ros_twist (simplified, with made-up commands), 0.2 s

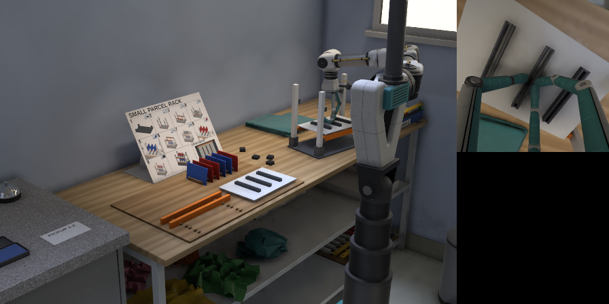R 533 -611 115, -4 -1 -100, 21 98 -2, 7, tips 0 -15 198, 4 6 196, -4 6 196. Base. Camera -752 1661 945, 60 -72 -36, -77 -64 0

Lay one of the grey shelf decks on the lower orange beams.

twist: {linear: {x: -0.006, y: 0.002, z: -0.008}, angular: {x: 0.00, y: -0.07, z: 0.00}}
gripper: {position: 0.020}
thumb: {thumb_x: 0.000, thumb_y: 0.000, thumb_z: 0.000}
index: {index_x: 0.000, index_y: 0.000, index_z: 0.000}
middle: {middle_x: 0.000, middle_y: 0.000, middle_z: 0.000}
cmd_vel: {linear: {x: 0.000, y: 0.000}, angular: {z: 0.00}}
